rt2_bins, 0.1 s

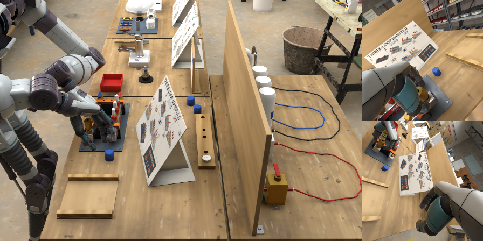R 490 -581 336, 37 -30 -88, 57 82 -3, 36, tips 21 30 153, 30 86 155, 5 87 155. L 361 -155 112, 0 -1 -100, -97 24 0, 44, tips 22 -26 154, 30 -90 154, 5 -90 155. Base. Camera 731 -1713 1185, 2 83 -56, 100 -2 1

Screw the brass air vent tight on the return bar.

0 128 128 128 128 128 128 178 128 128 128 128 128 128 128 128 128 128 128 128 128 128 128 164 128 126 128 128 129 128 128 130 128 128 128 128
